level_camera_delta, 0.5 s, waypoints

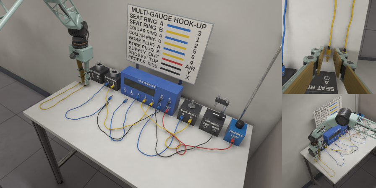R -316 707 1016, 0 100 0, -83 0 56, 26. Base. Camera 754, 5 62 79, 100 -8 0

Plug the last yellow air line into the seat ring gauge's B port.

R500523499500500500500
